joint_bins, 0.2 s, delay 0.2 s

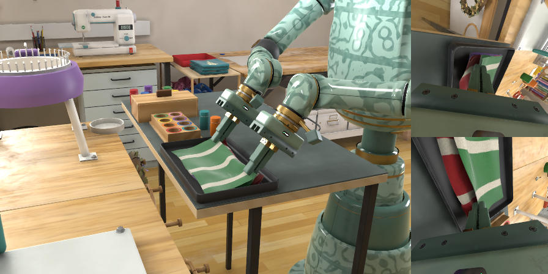R joints 50 7 -71 82 38 -92 6, 544 3 38, 62 1 -78, 78 0 62, 2. L joints 49 40 -69 100 44 -78 -5, 546 203 38, 62 1 -79, 79 0 62, 2. Torso joints 414. Base. Camera 934 939 427, -33 -87 -35, -94 35 1

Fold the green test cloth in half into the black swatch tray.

128 128 128 128 128 128 128 30 128 128 128 128 129 128 128 39 128 128 128 128
